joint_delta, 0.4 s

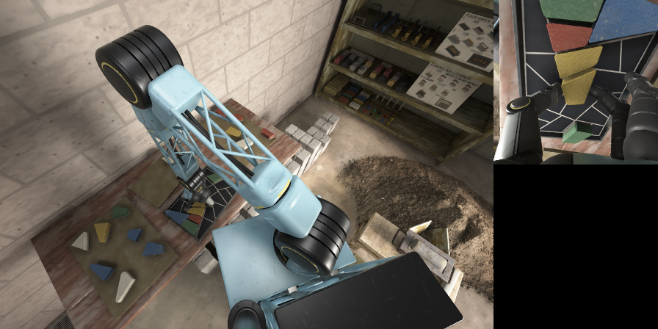R joints -36 54 0 129 -1 -6 -9, 435 280 48, 4 4 -100, 69 73 6, 41, tips 0 -33 176, 30 94 176, 0 31 178, -30 97 176. Torso joints 747. Base. Camera 5 182 1023, 49 -16 -85, -32 -95 0

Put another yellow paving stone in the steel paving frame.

R498512499496501489500485t500515496i500500500m500476492r500500500 B500500500
